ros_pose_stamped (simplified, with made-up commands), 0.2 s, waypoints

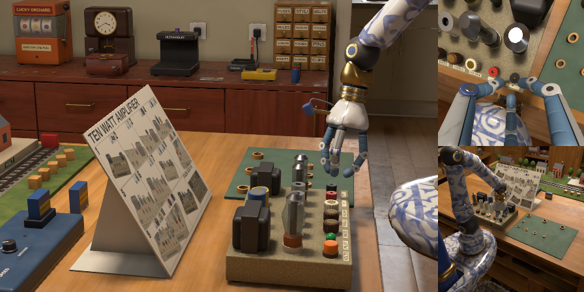R 345 22 113, 15 22 -96, -22 -94 -25, 28, tips 0 -22 147, 19 11 146, -19 11 147. Base. Camera 341 1435 594, 17 -94 -30, -98 -18 0
pose: {position: {x: 0.3445, y: 0.0222, z: 0.1132}, orientation: {x: -0.984, y: 0.119, z: -0.061, w: 0.118}}
gripper: {position: 0.0278}
thumb: {thumb_x: 0.0000, thumb_y: -0.0221, thumb_z: 0.1468}
index: {index_x: 0.0187, index_y: 0.0114, index_z: 0.1465}
middle: {middle_x: -0.0186, middle_y: 0.0111, middle_z: 0.1465}
base: {forward: 0.0000, left: 0.0000, turn_left: 0.000}

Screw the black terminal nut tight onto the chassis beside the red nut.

pose: {position: {x: 0.3441, y: 0.0223, z: 0.1133}, orientation: {x: -0.984, y: 0.120, z: -0.060, w: 0.119}}
thumb: {thumb_x: 0.0000, thumb_y: -0.0220, thumb_z: 0.1468}
index: {index_x: 0.0189, index_y: 0.0115, index_z: 0.1464}
middle: {middle_x: -0.0184, middle_y: 0.0113, middle_z: 0.1467}
base: {forward: -0.0001, left: -0.0001, turn_left: 0.000}
